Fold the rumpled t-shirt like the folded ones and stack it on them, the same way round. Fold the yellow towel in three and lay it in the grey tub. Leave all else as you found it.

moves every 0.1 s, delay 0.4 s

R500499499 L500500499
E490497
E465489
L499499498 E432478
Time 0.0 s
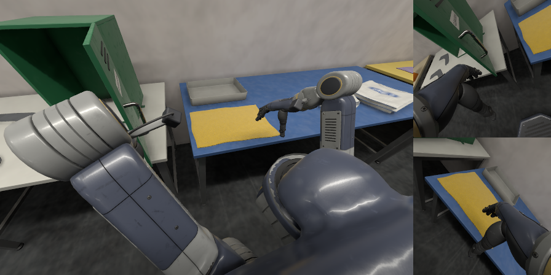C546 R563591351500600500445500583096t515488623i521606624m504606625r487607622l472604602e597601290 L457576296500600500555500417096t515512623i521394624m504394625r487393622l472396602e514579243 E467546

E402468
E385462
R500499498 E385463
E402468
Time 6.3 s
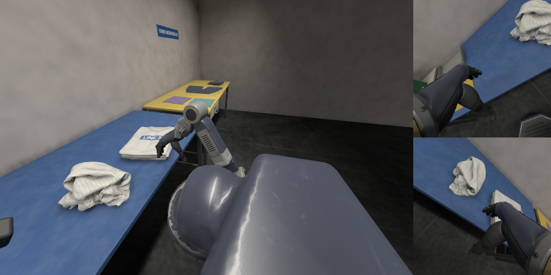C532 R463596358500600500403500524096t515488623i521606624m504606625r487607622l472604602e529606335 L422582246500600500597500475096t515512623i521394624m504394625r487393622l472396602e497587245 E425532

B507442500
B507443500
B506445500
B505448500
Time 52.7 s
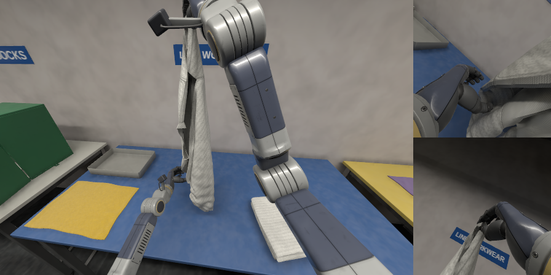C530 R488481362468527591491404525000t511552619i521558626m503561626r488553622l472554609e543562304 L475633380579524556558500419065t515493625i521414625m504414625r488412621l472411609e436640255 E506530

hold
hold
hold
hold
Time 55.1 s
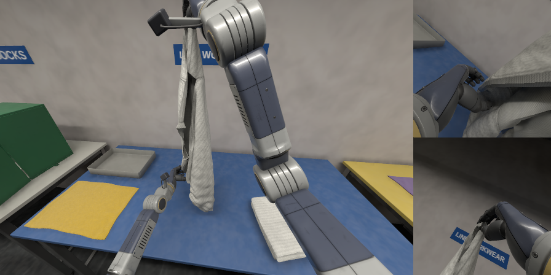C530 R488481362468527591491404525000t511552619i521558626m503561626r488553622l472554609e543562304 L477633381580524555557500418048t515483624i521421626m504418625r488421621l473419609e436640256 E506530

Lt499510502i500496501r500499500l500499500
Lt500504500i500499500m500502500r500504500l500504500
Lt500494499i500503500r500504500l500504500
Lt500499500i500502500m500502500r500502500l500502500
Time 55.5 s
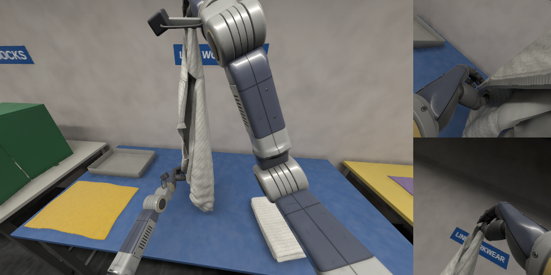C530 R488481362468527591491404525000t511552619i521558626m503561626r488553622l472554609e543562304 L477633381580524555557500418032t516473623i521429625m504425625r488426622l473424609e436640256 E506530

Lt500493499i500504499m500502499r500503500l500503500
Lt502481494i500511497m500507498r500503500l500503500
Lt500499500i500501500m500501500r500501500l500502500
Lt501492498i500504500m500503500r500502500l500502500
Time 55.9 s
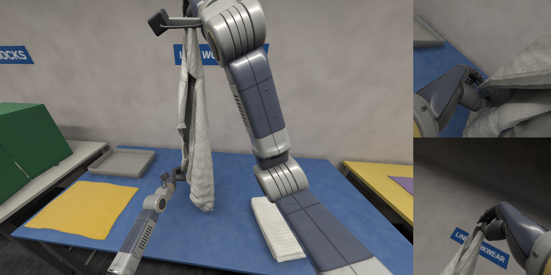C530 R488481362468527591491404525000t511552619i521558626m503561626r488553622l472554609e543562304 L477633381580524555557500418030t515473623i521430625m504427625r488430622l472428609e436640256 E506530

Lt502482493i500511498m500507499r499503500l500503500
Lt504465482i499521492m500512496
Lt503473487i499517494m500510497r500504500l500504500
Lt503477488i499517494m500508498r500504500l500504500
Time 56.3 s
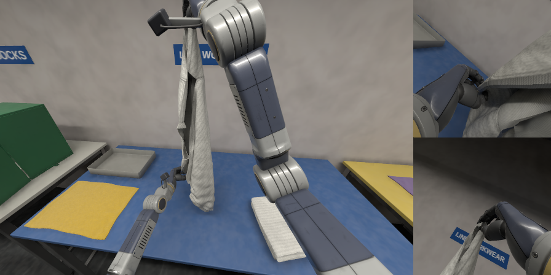C530 R488481362468527591491404525000t511552619i521558626m503561626r488553622l472554609e543562304 L477633381580524555557500418018t516465622i521435624m504430624r488432622l472430609e436640256 E506530

Lt504479488i500519493r500504500l500504500
Lt504477487i500522492m501508498r500504500l500504500
Lt504476486i500523491m501509498r500504500l500504500
Lt504476485i500524490m501509497
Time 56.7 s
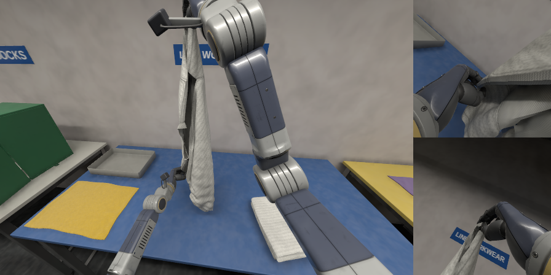C530 R488481362468527591491404525000t511552619i521558626m503561626r488553622l472554609e543562304 L477633381580524555557500418000t516451618i520438624m504439623r487437622l472435609e436640256 E506530

Lt505475484i500525489m500510496r500503500l500503500
Lr500503500l500503500
hold
Lt503475484i497525489
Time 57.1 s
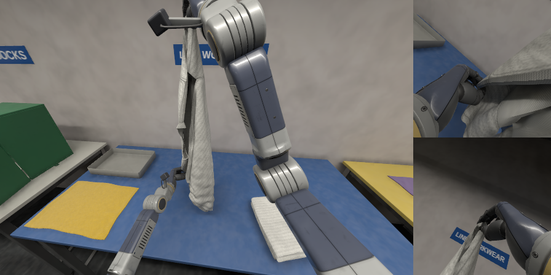C530 R488481362468527591491404525000t511552619i521558626m503561626r488553622l472554609e543562304 L477633381580524555557500418000t516451619i519438625m504441624r487441622l472439609e436640256 E506530

Lm501510496r500501500
Li496526489
Li501527489r500501500l501501500
Lt505475484
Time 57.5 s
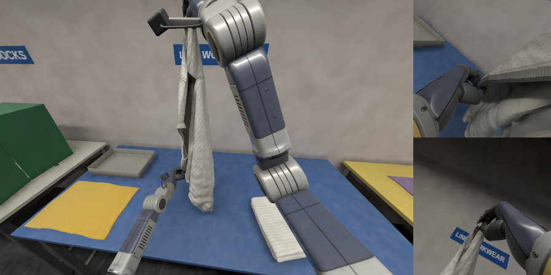C530 R488481362468527591491404525000t511552619i521558626m503561626r488553622l472554609e543562304 L477633381580524555557500418000t517449618i523438625m504442624r487444622l472443609e436640256 E506530

Li496527488m500510495r500501500l500502500
Lt504475484r500501500
hold
Lr500501500
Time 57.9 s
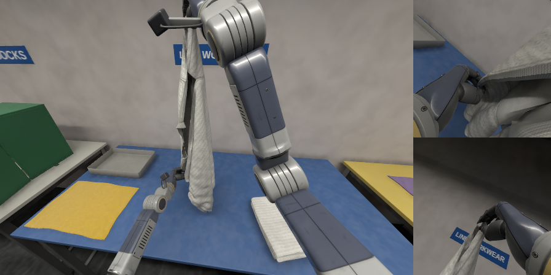C530 R488481362468527591491404525000t511552619i521558626m503561626r488553622l472554609e543562304 L477633381580524555557500418000t517448618i522439626m504442624r487445622l473443609e436640256 E506530

Lm501510496
hold
Lt504475484
Lr500501500
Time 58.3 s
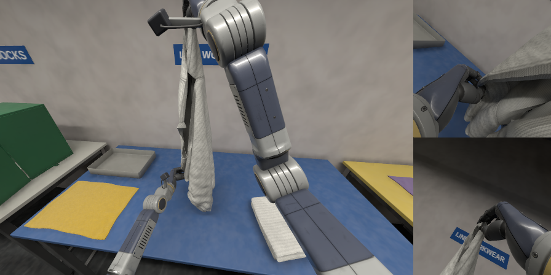C530 R488481362468527591491404525000t511552619i521558626m503561626r488553622l472554609e543562304 L477633381580524555557500418000t517448618i523439626m503443624r487447622l472445609e436640256 E506530

Li496528487m502510495l500501500
Lt503474483
hold
Li497529487
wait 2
Lm500511495
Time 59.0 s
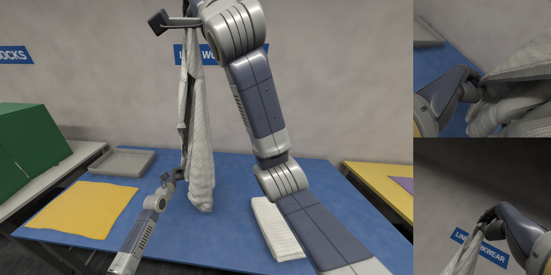C530 R488481362468527591491404525000t511552619i521558626m503561626r488553622l472554609e543562304 L477633381580524555557500418000t517447618i522438626m504443624r487448622l472446609e436640256 E506530

Lr500501500
Li497530487
Ll501501500
hold
Lt505473482
Li497530486m502511494l500501500
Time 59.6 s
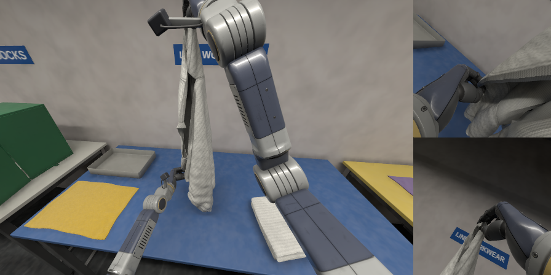C530 R488481362468527591491404525000t511552619i521558626m503561626r488553622l472554609e543562304 L477633381580524555557500418000t516448619i522438627m503444625r487449622l473446609e436640256 E506530

R505499497 L497495498501500501500
R514500496 L486484498503500505500r500501500
R522500495499501500500 L478474497505500509500
R524500495 L475470497505501509500
R524500495499501499500 L475470497505501509500
R524501495499501499500 L474471497505500509500
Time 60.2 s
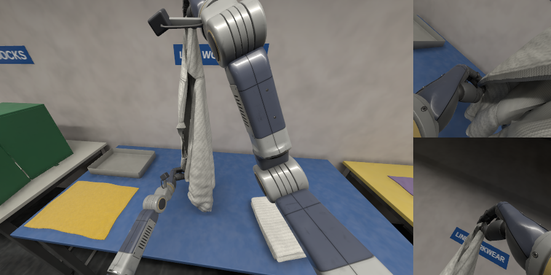C530 R491481361468527591491404525000t511552619i521558626m503561626r488553622l472554609e544563304 L474630381579526556557503418000t517448619i523438627m504444625r487449622l473447609e435639256 E506530

R523501495499501500500 L475472497505500509500
R522500495499502500500 L477472497505501509500e479491506
R521499495498502500500 L478472497505501509500
R520499495 L477471497505500509500
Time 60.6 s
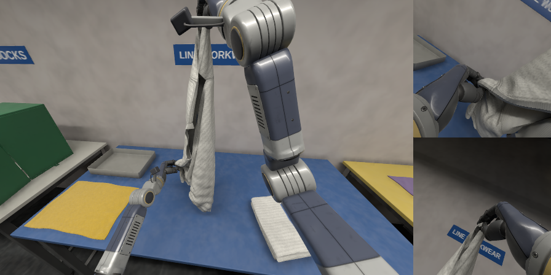C530 R500482360470529591491404527000t511552619i521558626m503561626r488553622l472554609e550564305 L463619380576532557555516418000t517448619i523438627m504444625r487450622l473447609e429638257 E506530

R521499495499501499500 L478472497505500509500
R522500495 L478472497506501509500
R521500495499501500500 L478471497506501509500
R519502496499501500500 L480470496505500509500
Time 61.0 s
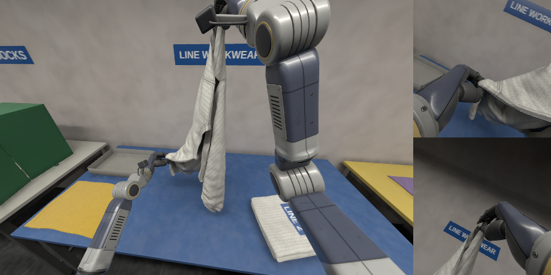C530 R509482359472531591492405529000t511552619i521558626m503561626r488553622l472554609e555564305 L452608379571538559551529419000t517448619i523438627m504444625r487450622l473447609e420634259 E506530

R518503496499502500500 L481469496505500509500e478484506
R518503496499502500500 L481469496505500509500
R518503496499501499500 L481469496505500509500
R517503496499501499500 L481468496505500509500
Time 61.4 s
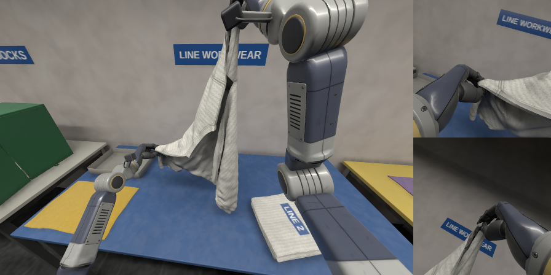C530 R519483358474532591491405531000t511552619i521558626m503561626r488553622l472554609e560565305 L441594378565544562545544422000t517447619i523438627m504444625r487450622l473447609e412628262 E506530

R517504496499501500500 L481468496505501509500
R516505496498501500500e513503498 L483467495505501509500
R515506496e512503499 L485467495505500509500
R515506496499501500500 L485466495506500509500
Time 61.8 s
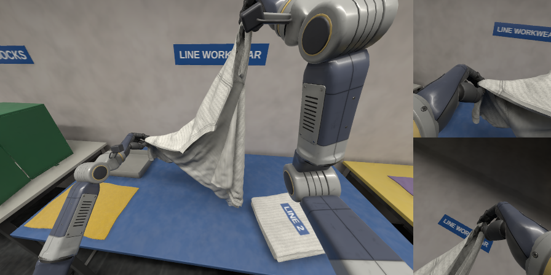C530 R527485357476534591491406533000t511552619i521558626m503561626r488553622l472554609e564566305 L432580377558548566537556426000t517447619i523438627m504444625r487450622l473447609e403620264 E506530

R515506497499502500500 L484466495506500509500e484476503
R514506497 L485466495505500509500
R514506497499501499500 L486465494505500509500
R513508497499502499500 L487465494505500509500
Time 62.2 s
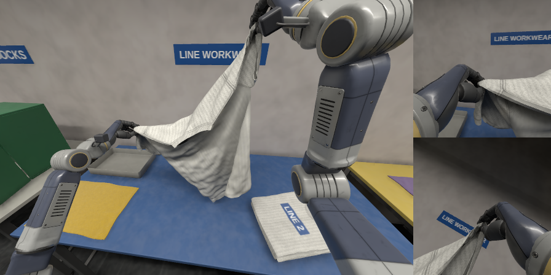C530 R533487356477536591492407535000t511552619i521558626m503561626r488553622l472554609e568568304 L424565376552550569528566430000t517447619i523438627m504444625r487450622l473447609e395611266 E506530

R511509497499502500500 L488464494505501509500
R511509497498501500500 L489463494505501509500
R511509497 L489463495505500509500e491474505
R511509498499501500500 L489463494505500509500e492474504
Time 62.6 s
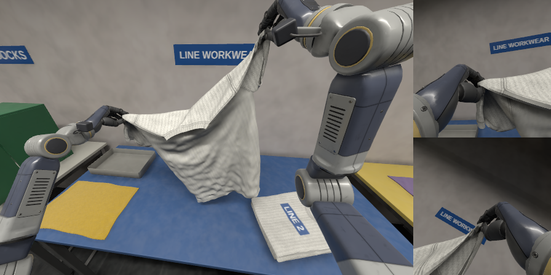C530 R538490356479537590492407536000t511552619i521558626m503561626r488553622l472554609e572571304 L417553374546552572519573435000t517447619i523438627m504444625r487450622l473447609e389601267 E506530

R511508497499502500500 L489464494506500508500e494476504
R509508497 L491468495505500507500e496478505
R508509498499501500500 L491470495504500507500
R508509498 L492470495504501507500
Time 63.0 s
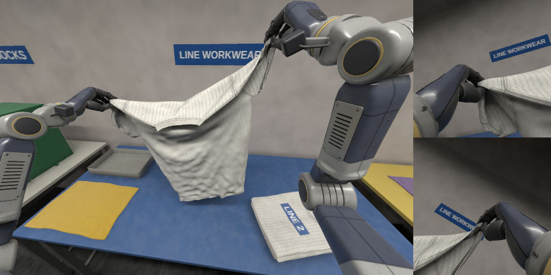C530 R542495355481539590492408538000t511552619i521558626m503561626r488553622l472554609e574575303 L411537373539553575508580440000t517447619i523438627m504444625r487450622l473447609e385589269 E506530

R509509498499501499500 L493470495504500507500
R509508498 L493471495504500507500
R508508497499501500500 L492471494504500507500
R508509498499501500500 L492470494504500506500
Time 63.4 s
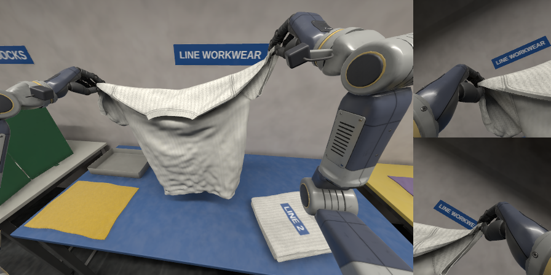C530 R546499355483540590493408540000t511552619i521558626m503561626r488553622l472554609e576578302 L406523371533552579498584446000t517447619i523438627m504444625r487450622l473447609e384580272 E506530

R507507498 L494475495503500505500
L497486497502500503500
hold
hold
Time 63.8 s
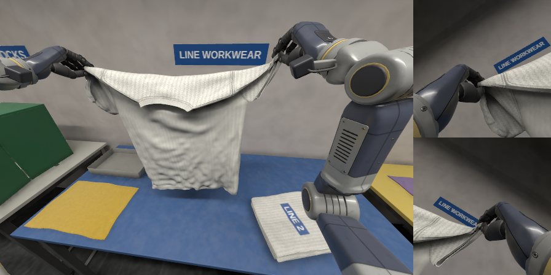C530 R549503355484542589493409541000t511552619i521558626m503561626r488553622l472554609e577582301 L402510370528551582488586450000t517447619i523438627m504444625r487450622l473447609e384571274 E506530

hold
hold
hold
L502498497e499499499
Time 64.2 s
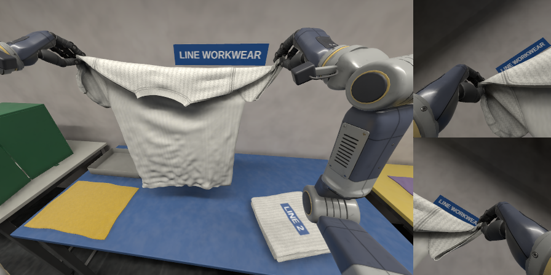C530 R550505355484542589493409541000t511552619i521558626m503561626r488553622l472554609e578583301 L401505369526550583485587452000t517447619i523438627m504444625r487450622l473447609e384568275 E506530

Le499498498
hold
hold
hold
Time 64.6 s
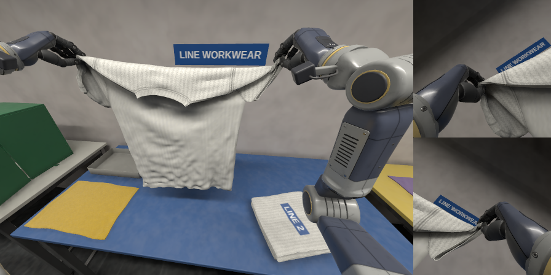C530 R550505355484542589493409541000t511552619i521558626m503561626r488553622l472554609e578582301 L401505369526550583485587452000t517447619i523438627m504444625r487450622l473447609e384568274 E506530

hold
hold
L501499498
E506497
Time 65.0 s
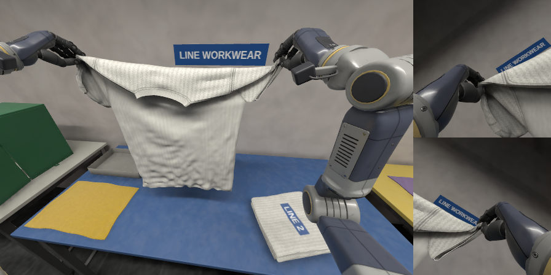C530 R550505355484542589493409541000t511552619i521558626m503561626r488553622l472554609e578583301 L401505369526550583485587452000t517447619i523438627m504444625r487450622l473447609e384568274 E506530

E521492
E533487
E532488
hold
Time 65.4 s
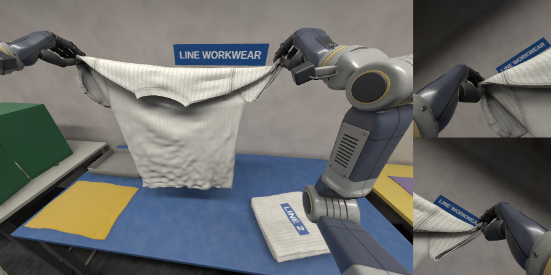C530 R552505354486542590493409542000t511552619i521558626m503561626r488553622l472554609e579583299 L403505370527550582485587453000t517447619i523438627m504444625r487450622l473447609e384568276 E507530

hold
hold
hold
hold
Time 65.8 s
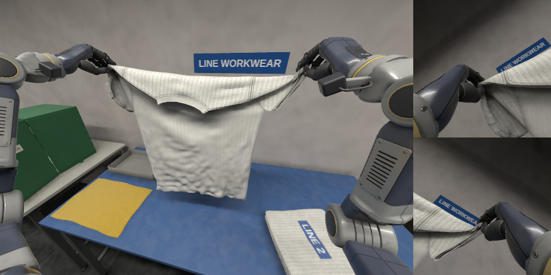C527 R567506347497542591498409542000t511552619i521558626m503561626r488553622l472554609e587584289 L421506381537550578479587455000t517447619i523438627m504444625r487450622l473447609e391569289 E514527

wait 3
B502504500
B508514500
B516527499
B522538499
B526545499
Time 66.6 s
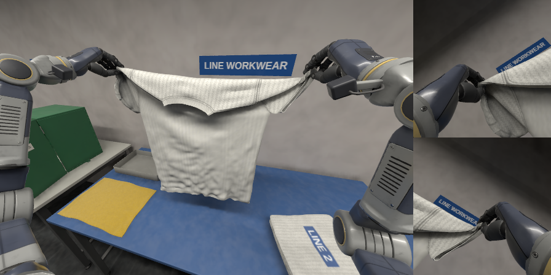C527 R568506347497542591499409542000t511552619i521558626m503561626r488553622l472554609e587584289 L422506381537550578479587455000t517447619i523438627m504444625r487450622l473447609e391569290 E514527

B527547499
B526544499
B521537499
B515526499
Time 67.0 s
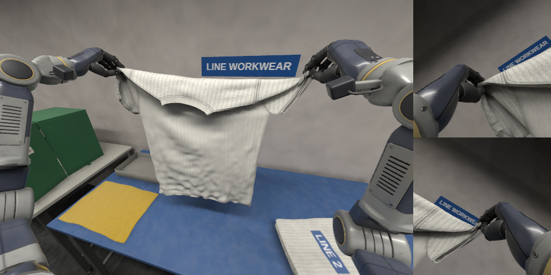C527 R568507347497542591499409542000t511552619i521558626m503561626r488553622l472554609e586584290 L422507382537550578479587455000t517447619i523438627m504444625r487450622l473447609e391569291 E514527

B507512500
hold
hold
hold
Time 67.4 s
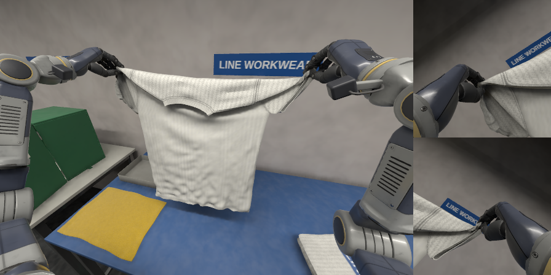C527 R568506346497542591498409542000t511552619i521558626m503561626r488553622l472554609e589584288 L423507381538550578479587455000t517447619i523438627m504444625r487450622l473447609e393569289 E514527

hold
hold
hold
hold
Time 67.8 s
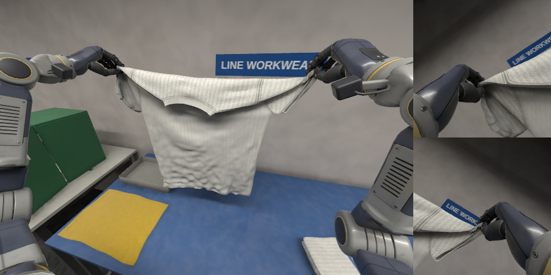C527 R569506346497542591499409542000t511552619i521558626m503561626r488553622l472554609e587584290 L423506381537550578478587455000t517447619i523438627m504444625r487450622l473447609e391569290 E514527

hold
hold
hold
L500500499
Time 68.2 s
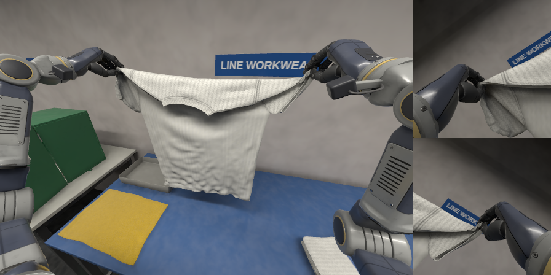C527 R568506347497542591498409542000t511552619i521558626m503561626r488553622l472554609e588584289 L422507382538550578479587455000t517447619i523438627m504444625r487450622l473447609e392569289 E514527

hold
hold
R501499498
hold
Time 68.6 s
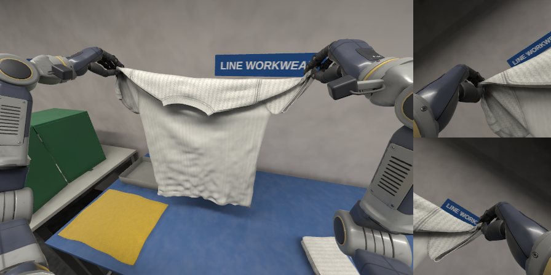C527 R568506347497542591499409542000t511552619i521558626m503561626r488553622l472554609e587584289 L422506381537550578479587455000t517447619i523438627m504444625r487450622l473447609e392569290 E514527

hold
hold
hold
R508506504 L508503505
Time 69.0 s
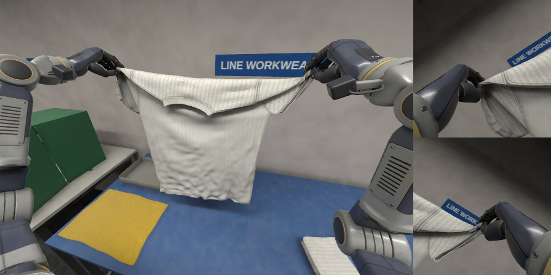C527 R568506347497542591499409542000t511552619i521558626m503561626r488553622l472554609e588584289 L422507381538550578479587455000t517447619i523438627m504444625r487450622l473447609e392569290 E514527

R516513511500501500500 L516508511501499500500
R520515514 L521510513502499499500
R520515513501501500500 L521510513
R519515512501502500500 L518510513
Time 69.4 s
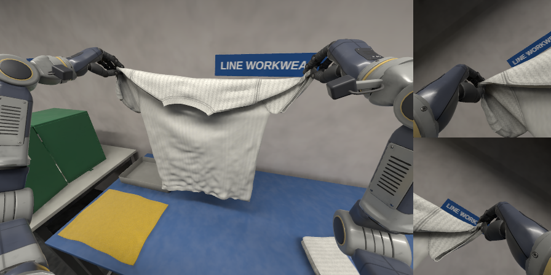C527 R568506347497542591498409542000t511552619i521558626m503561626r488553622l472554609e588585289 L422507382537550578479587455000t517447619i523438627m504444625r487450622l473447609e392570290 E514527

R517514512 L517509511502499500500
R517513512501501500500 L517509511
R518514512501501500500 L518509512502499499500e507506507
R518515513501502500500 L519510513e506504506
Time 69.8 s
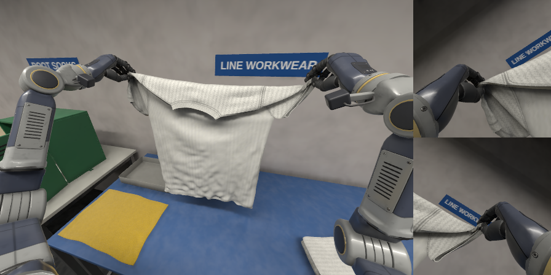C527 R576514354499542591499409542000t511552619i521558626m503561626r488553622l472554609e589593286 L430512389537548579480588456000t517447619i523438627m504444625r487450622l473447609e395574294 E514527

R518514513 L519510513e509504509
R518514513 L518509513501499500500
R518514513501501500500 L518509512502499499500
R518514513501502500500 L518509512
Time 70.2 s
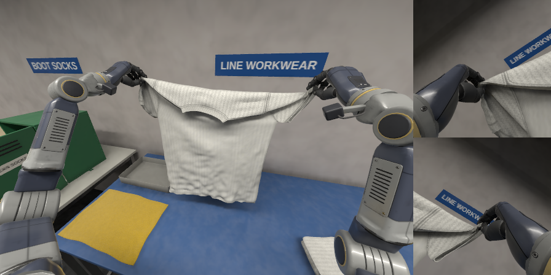C527 R585521361501541591500409541000t511552618i521558626m503561626r488553622l472554609e589598283 L439517396536546581481589458000t517447619i523438627m504444625r487450622l473447609e398576297 E514527

R517514512 L518509512501500500500
R517514512501501500500 L518510512502499500500
R518514513501501500500 L518510513
R518515513500502500500 L518510513501499499500
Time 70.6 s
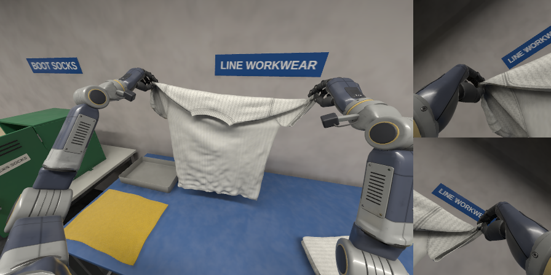C527 R591527367502540592501408540000t511553618i521558626m503561626r488553622l472554609e590602281 L446521402536544582482590459000t517447619i523438627m504444625r487450622l473447609e402579301 E514527

R517514513 L518510512e511502508
R517514513501501500500 L518509512502499500500
R517514512 L517508512
R517514512501502500500 L518510512501500499500
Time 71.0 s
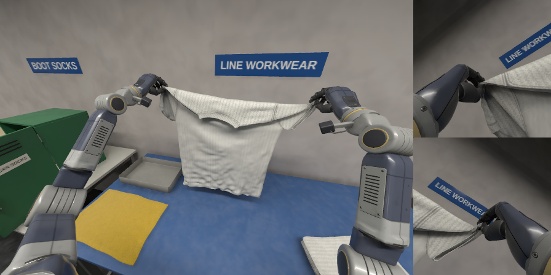C527 R600534375504540592502408540000t511553618i521558626m503561626r488553622l472554609e591604279 L455526409535543583483590461000t517447619i523438627m504444625r487450622l473447609e407581305 E514527

R518514512 L518510512502499499500
R517514513 L518510513
R517513513501501500500 L518509513501499499500
R517513513501502500500 L517509512501499499500
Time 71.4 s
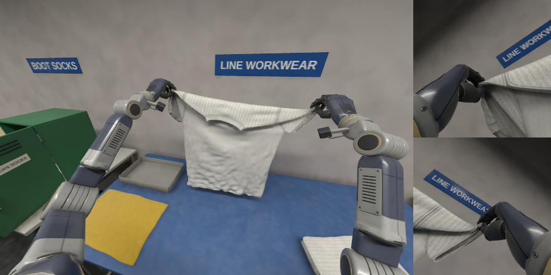C527 R607541381506539592502408539000t511553618i521558626m503561626r488553622l472554609e592605277 L462531416535541584484591462000t517447619i523438627m504444625r487450622l473447609e413583308 E514527

R517514512 L517510512
R517514512501501500500 L517510512502500500500
R516513512501501500500 L517509511502499500500
R509507506 L510505506501499499500
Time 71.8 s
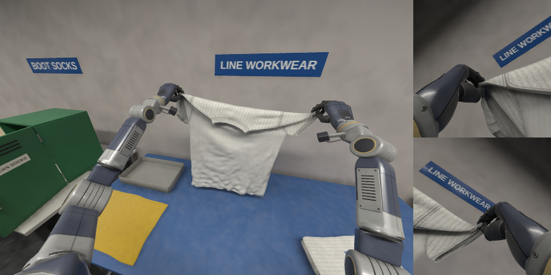C527 R615548388507538592503408538000t511553618i521558626m503561626r488553622l472554609e593604277 L470536423534539586486592464000t517447619i523438627m504444625r487450622l473447609e420585312 E514527

R502501500500501500500
hold
hold
hold
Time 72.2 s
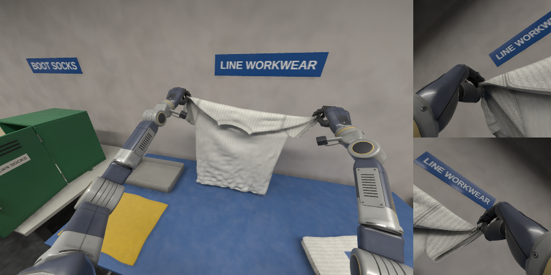C527 R621553393508538592503407538000t511553618i521558626m503561626r488553622l472554609e595602277 L476540428533538586486593465000t517447619i523438627m504444625r487450622l473447609e426586315 E514527

L501499498
hold
hold
hold
